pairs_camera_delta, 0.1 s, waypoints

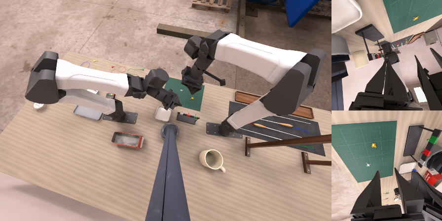R 144 -107 584, -30 47 83, -10 85 -52, 37. L 72 -31 570, 83 44 35, 52 -84 -18, 3. Camera 619, 0 -36 -93

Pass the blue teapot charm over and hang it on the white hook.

R: position x=-1 y=+0 z=+0 rotation rx=-0.1 ry=-0.4 rz=+0.1 | L: position x=+2 y=-2 z=+0 rotation rx=+0.4 ry=+0.1 rz=-0.8 grip=-2
